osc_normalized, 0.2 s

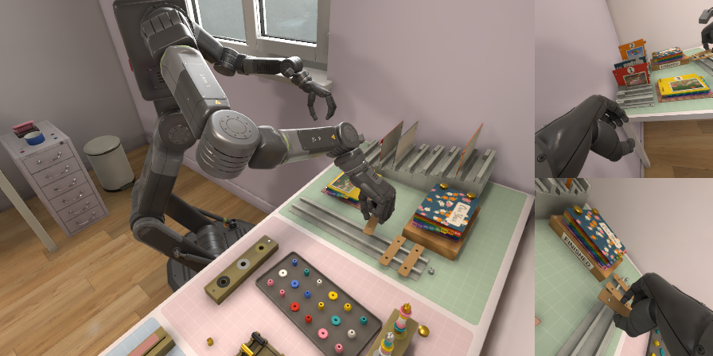R 396 -543 79, -8 -15 -98, 64 -77 6, 10, tips 15 29 124, 15 63 125, 6 43 72, -10 40 64, -22 39 58. L 491 -41 116, -6 -37 -93, -80 58 -18, 31, tips 15 -24 124, 21 -70 125, 4 -69 125, -12 -70 122, -28 -72 109. Base. Camera 1 -998 644, 21 77 -60, 95 -31 -7

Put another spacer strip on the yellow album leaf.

[0.031, 0.162, 0.044, -0.017, -0.031, 0.324, 0.86, 0.000, 0.000, 0.000, 0.000, 0.000, 0.000, 0.000, 0.000, 0.000, 0.000, 0.000, 0.000, 0.000, 0.000, 0.000, 0.000, 0.000, 0.000, 0.000, 0.000, 0.000, 0.35, 0.000, 0.000, 0.000, 0.000, 0.000, 0.000, 0.000, 0.000, 0.000, 0.000, 0.000, 0.000, 0.000, 0.000, 0.000, 0.000, 0.000, 0.000]
